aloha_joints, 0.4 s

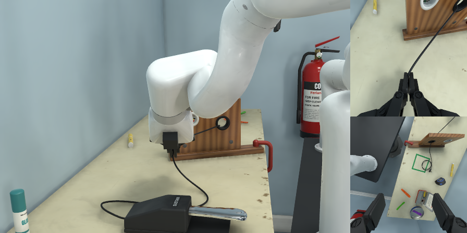R joints 35 -48 -16 122 -1 96 -95, 302 -270 374, 7 23 -97, 88 44 17, 89. L joints 68 -29 -67 153 26 28 -94, 449 226 90, 20 -62 -75, -95 -31 0, 3. Camera 121 1081 373, 34 -91 -22, -94 -34 -4
[1.181, -0.513, -1.177, 2.669, 0.453, 0.483, -1.647, 0.03, 0.609, -0.842, -0.287, 2.123, -0.024, 1.680, -1.656, 1.00]

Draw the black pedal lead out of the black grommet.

[1.263, -0.452, -1.476, 2.461, 0.376, 0.702, -1.773, 0.00, 0.609, -0.841, -0.286, 2.122, -0.024, 1.680, -1.656, 1.00]
